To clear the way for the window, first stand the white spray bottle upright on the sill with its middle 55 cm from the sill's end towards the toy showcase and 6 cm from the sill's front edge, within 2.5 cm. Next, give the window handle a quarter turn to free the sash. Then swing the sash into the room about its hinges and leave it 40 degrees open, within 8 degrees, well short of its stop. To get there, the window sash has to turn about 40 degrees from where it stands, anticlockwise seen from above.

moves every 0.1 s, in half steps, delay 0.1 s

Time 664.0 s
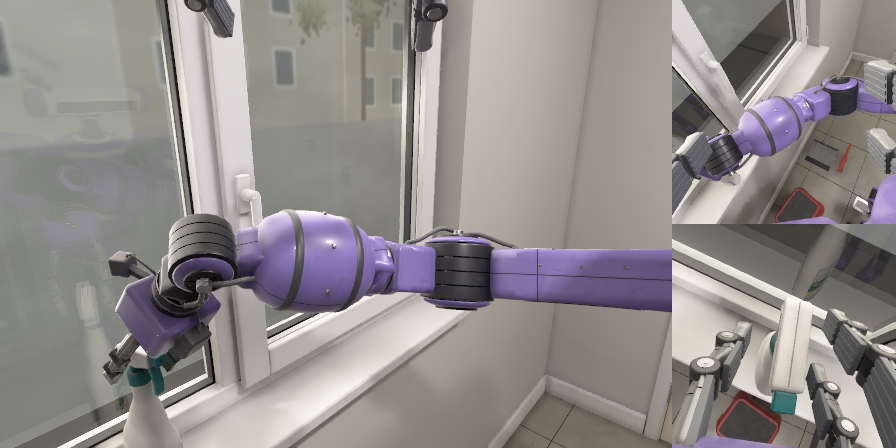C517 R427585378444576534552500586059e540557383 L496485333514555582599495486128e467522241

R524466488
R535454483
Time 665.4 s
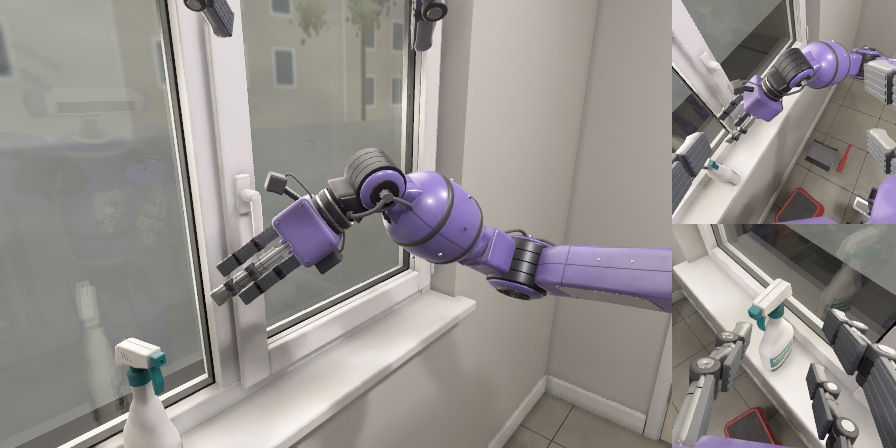C517 R463561388418556495505516599059e577570416 L496485333515555582599495486128e467522241

R554490556506492531500
R548494558506498531500
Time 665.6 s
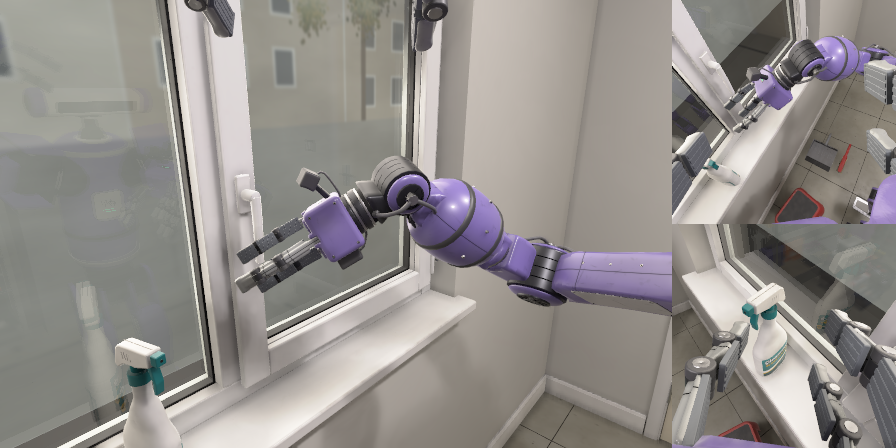C517 R470560394412547492498515599063e588575420 L496485333515555582599495486128e467522241

R541498555506504531500
R534502553508510533500
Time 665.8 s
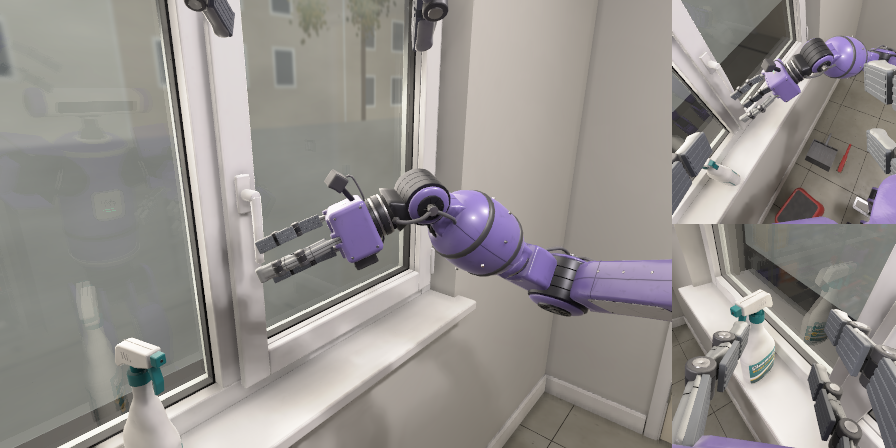C517 R475559400407536493497512599063e599581421 L496485332514555582599495486128e467522241

R529506550510514530500
R525506547509518529500
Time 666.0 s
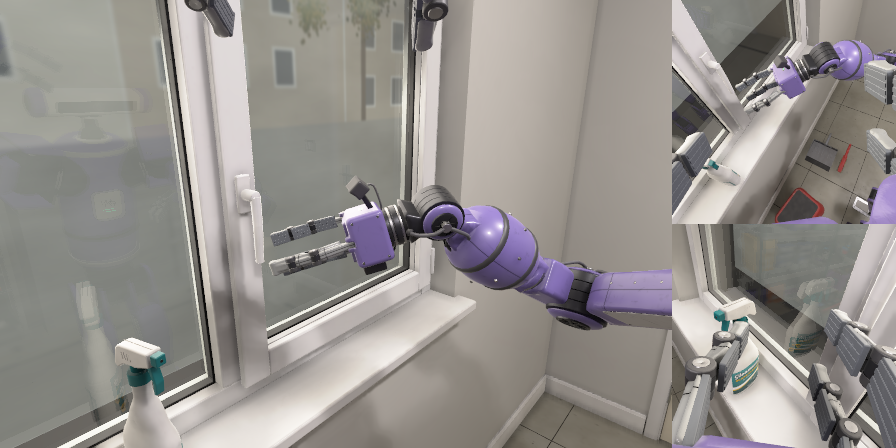C517 R479559406403525498500507600063e607587420 L496485333514555582599495486128e467522241

R520508544507520529500
R517510541507520529500
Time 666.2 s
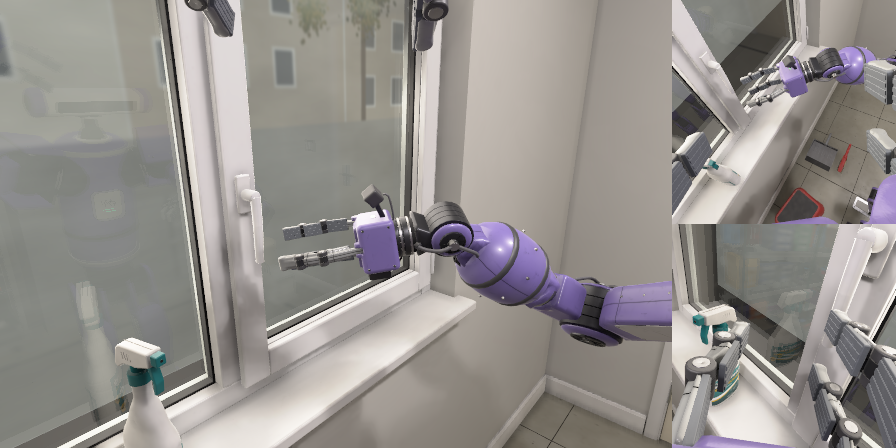C517 R482560411401514506506504600063e613594417 L497485333514555582599495486128e467522241

R514510538508520525500
R513508534507518521500
